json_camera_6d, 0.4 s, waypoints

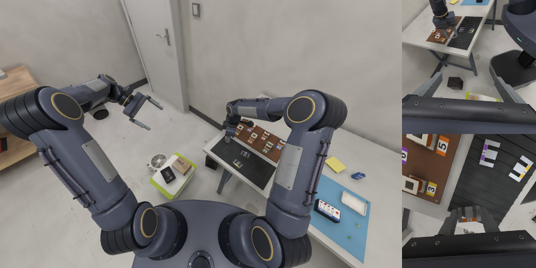R 160 18 779, 1 61 79, -25 77 -59, 47. L -222 -78 640, 73 52 45, -39 85 -34, 110. Camera 689, 0 -62 -79
{"right": {"position": [0.160, 0.018, 0.779], "rotation": [0.967, 0.194, -0.164, -0.253, 0.770, -0.586], "gripper": 0.047}, "left": {"position": [-0.222, -0.078, 0.640], "rotation": [0.561, -0.074, -0.824, -0.393, 0.853, -0.344], "gripper": 0.110}}

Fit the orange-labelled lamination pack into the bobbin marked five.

{"right": {"position": [0.198, 0.012, 0.778], "rotation": [0.791, 0.603, -0.103, -0.571, 0.667, -0.479], "gripper": 0.037}, "left": {"position": [-0.222, -0.078, 0.640], "rotation": [0.562, -0.072, -0.824, -0.394, 0.853, -0.343], "gripper": 0.110}}
